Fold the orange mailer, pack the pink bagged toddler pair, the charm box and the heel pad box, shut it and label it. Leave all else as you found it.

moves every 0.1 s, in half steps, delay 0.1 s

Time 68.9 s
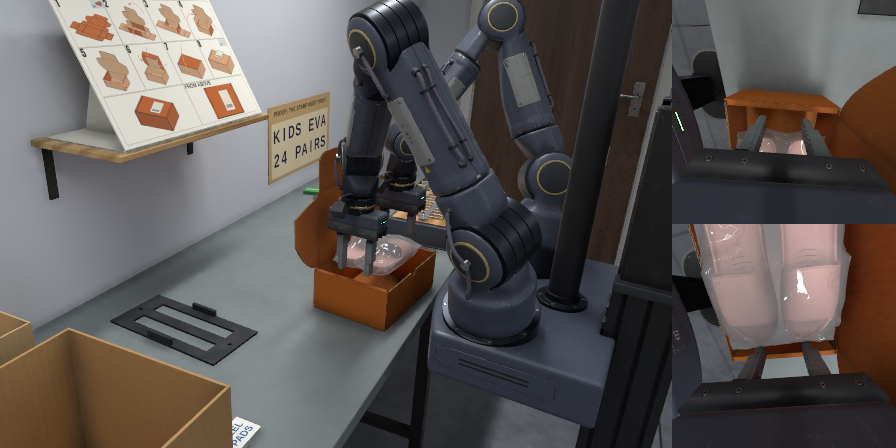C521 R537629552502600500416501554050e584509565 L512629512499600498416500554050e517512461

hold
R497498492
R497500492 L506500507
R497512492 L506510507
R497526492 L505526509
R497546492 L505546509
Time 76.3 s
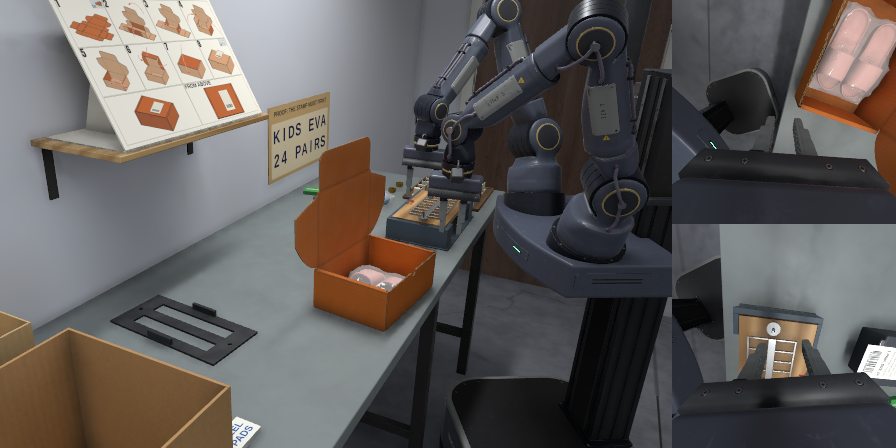C521 R557623619495600496403496525050e606507649 L566619545500600500406500533026e609509504

R447504576495536507500 L478492476499538502500
R446506577495536507500 L478490476500538500500
R447506576495534507500 L478492476500538500500
R445508577495536507500 L476492473500538500500
R445508577495538507500 L476490475500540500500
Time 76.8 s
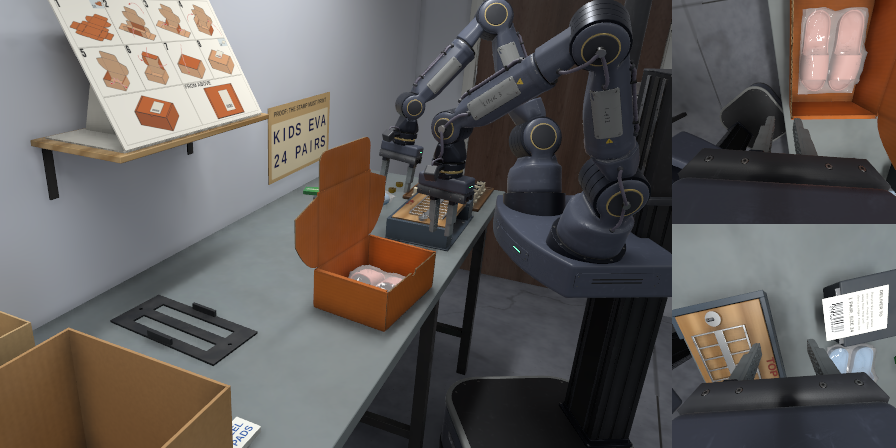C521 R541625642487599494420493559068e602511655 L558617537500600500426500567026e609511499

R445506577494536508500 L476490475500540500500
R445506575494536508500 L476490473500538500500
R445508575495536507500 L478492474500538500500
R445508577495536507500 L478492474500538500500
R445508575495536507500 L478492476499538502500e492514482
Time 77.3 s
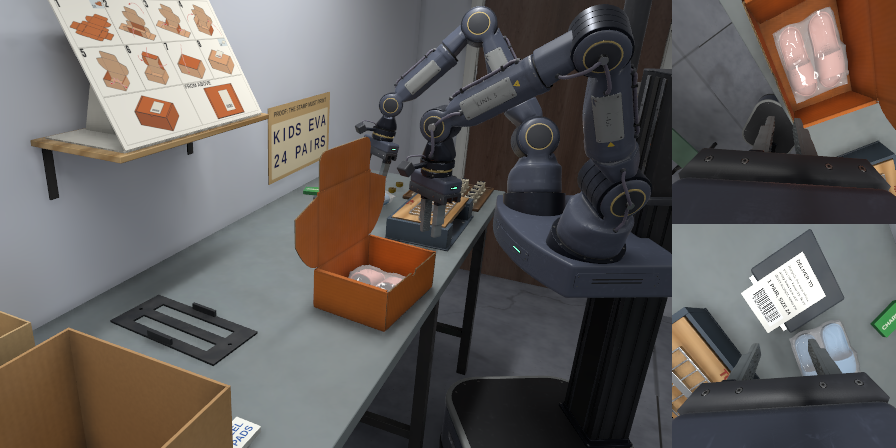C521 R525628663479598494445493584068e594517661 L551615530500600500456500590026e607514496

R445506575497536507500 L478490476499538502500
R445506575497536507500 L476490473500538500500
R445506577495536507500 L476490473500538500500
R447508576495536507500 L476492475500538500500
R445508577495536507500 L476492475500540500500
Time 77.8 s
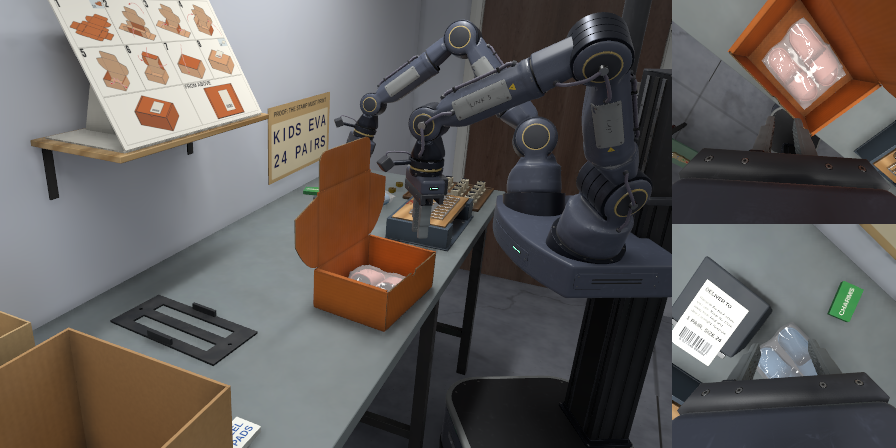C521 R512630682473596498474494596068e587525665 L545612524500600500487500599026e606516492

R445508577495536507500 L476492473500540500500
R445508577495536507500 L478490474500538500500
R446514573495534507500 L478492474499536502500
R449534561497528507500 L476492473499538502500
R455552542498518506500 L476490475500540500500
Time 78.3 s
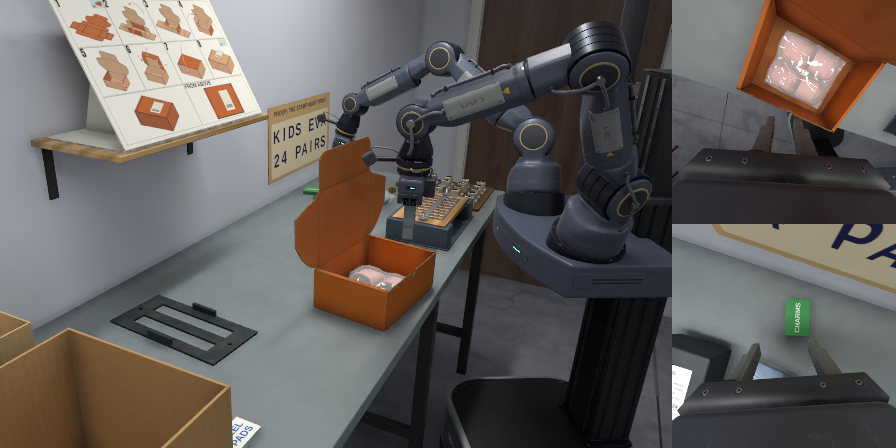C521 R496633703468595503508499600068e576539670 L538610517500600500523500597026e604519489

R467550521499508502500 L478490476500538500500
R482536508 L479492476500534500500
R494516500 L490494483500522500500
R501504498501500503500
L503500499
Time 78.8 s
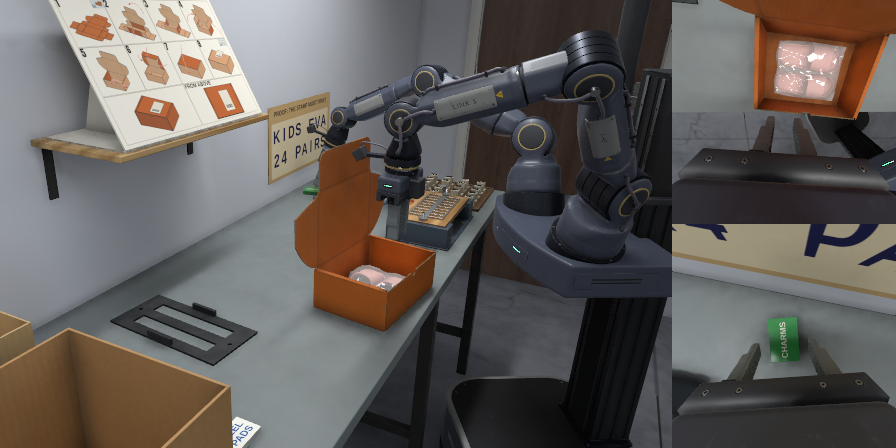C521 R488644709467594505516501599068e569553672 L532608511500600500552499585026e601523486

hold
hold
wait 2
R501496498
hold
hold
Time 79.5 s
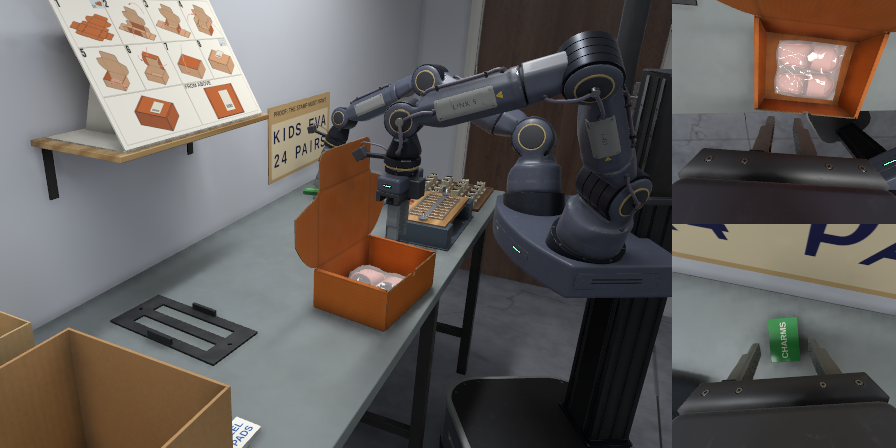C521 R488644709466594505516500599068e570553672 L532609511500600500552500585026e601523486

hold
R497508501
R493520501
R493528501
R496528500
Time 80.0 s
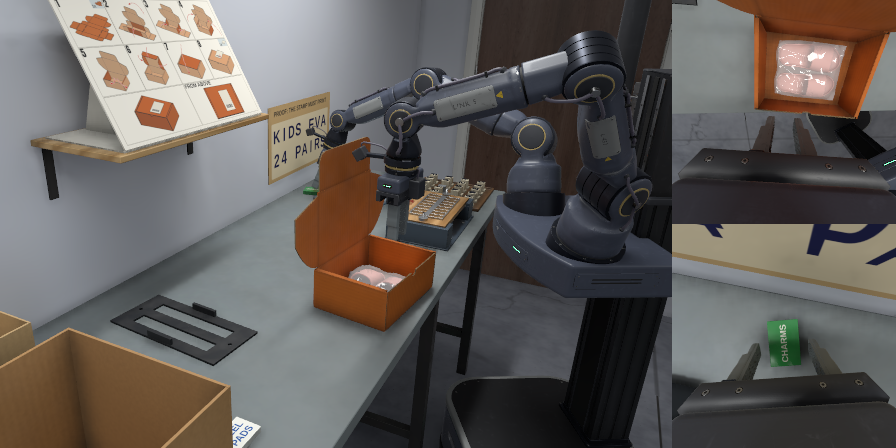C521 R487647709466594505516500599068e569555672 L532609511500600500552500585026e601523486

R498524499
R501518498
R503510499
hold
hold
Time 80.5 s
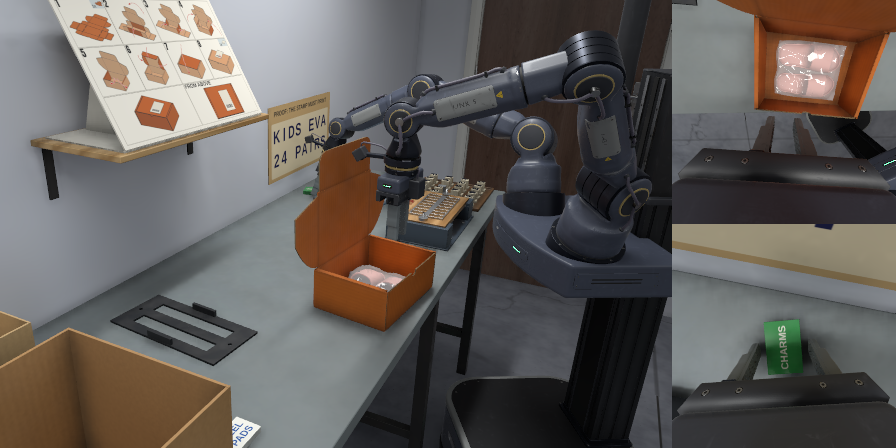C521 R486652709466594505516500599068e567560673 L532609511500600500552500585026e601523486

R501496498500500500478
hold
hold
hold
hold
hold
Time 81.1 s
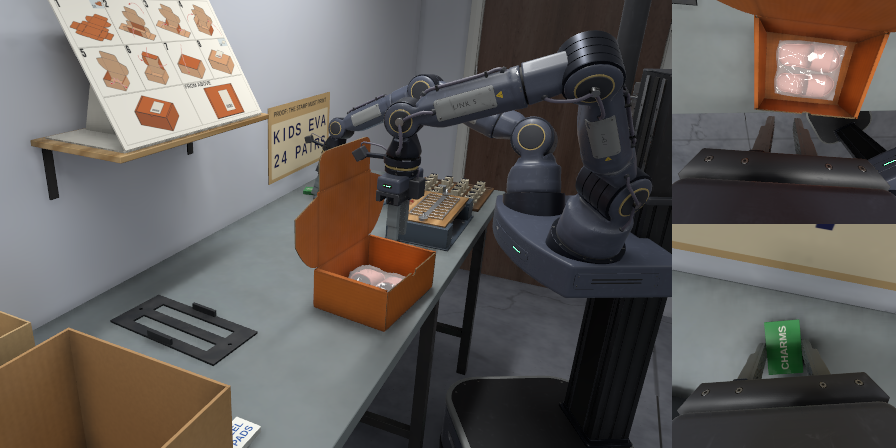C521 R486652709466594505516500599049e567560673 L532609511500600500552500585026e601523486

R503496499500500500497 L501498498500502500500
R507482499 L495496491500512500500
R512466498 L487494484500524500500
R519444497 L481492477500530500500
R524430495 L479492476499534502500e487520484
R532426485500502500500 L478492476499536502500
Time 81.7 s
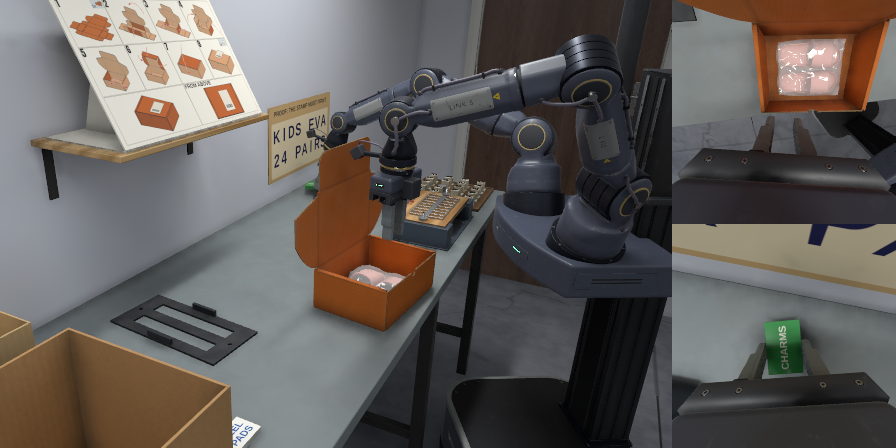C521 R489644709466594505516500599049e571550672 L528607508501600500567500574026e599526484

R538436470 L478492474500536500500
R547454448500504500500 L478492476500536500500
R558470429500506500500 L478492476500536500500
R565480416500506500500 L480492475500536500500
R565486414501506498500 L480492475500536500500
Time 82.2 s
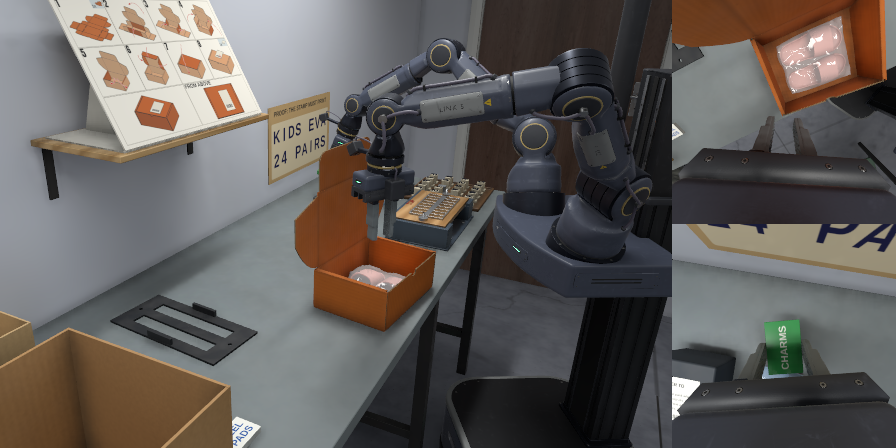C521 R500631698466594507519500598049e579533666 L522606502501600500587500550026e596530482

R565490414501506498500 L479492476501534503500
R564490412498506499500 L479492476499536502500
R566488413498506499500 L482490475500536500500
R565488414501506498500 L484490476500536500500
R563488416500506500500 L487488475499534502500
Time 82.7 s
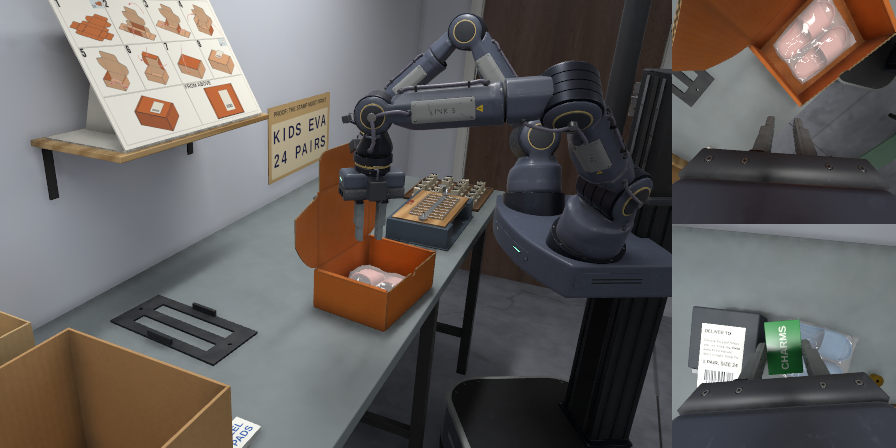C521 R517628674466594508525500597049e589517653 L516604495501600500598499518026e593534481

R564488414500506500500 L488488476500536500500
R566490413498506499500 L490486477500536500500
R562490413498506499500 L493486475499536502500
R561488410501506498500 L497484475499536502500
R557486409501506498500 L502484475500536500500
